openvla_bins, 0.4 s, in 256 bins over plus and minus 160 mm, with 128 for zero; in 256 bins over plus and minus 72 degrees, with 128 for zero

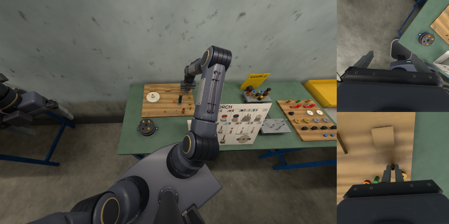R 148 -158 934, 0 52 86, 100 -3 2, 11. L -408 42 389, 0 52 86, 85 -45 27, 110. Base. Head -32 59. Camera 765, 0 -51 -86

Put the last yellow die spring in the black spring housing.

128 105 91 128 128 128 0 128 128 128 128 128 128 255 128 128 128 128 128
